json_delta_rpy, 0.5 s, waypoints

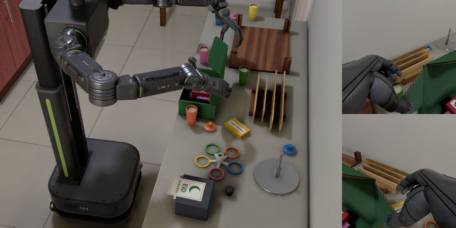R 625 -183 198, 0 54 -84, 100 6 4, 52, tips 12 7 104, 17 71 106, 3 71 105, -11 71 102, -23 73 91. L 649 126 199, -8 -54 -84, -98 21 -4, 51, tips 12 -8 105, 18 -71 105, 3 -72 105, -10 -72 102, -23 -74 92. Base. Camera 664 -1465 1257, -12 72 -68, 99 16 0

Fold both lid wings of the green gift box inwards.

{"right": {"position": {"x": -31.0, "y": -23.9, "z": 3.2}, "rotation": {"roll": 0.1, "pitch": 2.4, "yaw": -8.1}, "thumb": {"thumb_x": -0.2, "thumb_y": 0.1, "thumb_z": 0.0}, "index": {"index_x": 0.0, "index_y": 0.2, "index_z": 0.0}, "middle": {"middle_x": 0.0, "middle_y": 0.2, "middle_z": 0.0}, "ring": {"ring_x": 0.0, "ring_y": 0.2, "ring_z": 0.0}}, "left": {"position": {"x": -25.6, "y": 24.6, "z": 3.4}, "rotation": {"roll": 0.2, "pitch": 2.6, "yaw": 7.5}, "grip": 0.64, "thumb": {"thumb_x": -0.4, "thumb_y": 0.2, "thumb_z": 0.3}, "index": {"index_x": 0.0, "index_y": -0.2, "index_z": 0.0}, "middle": {"middle_x": 0.0, "middle_y": -0.2, "middle_z": 0.0}, "ring": {"ring_x": 0.0, "ring_y": -0.2, "ring_z": 0.0}}, "base": {"forward": 0.0, "left": 0.2, "turn_left": 0.0}}
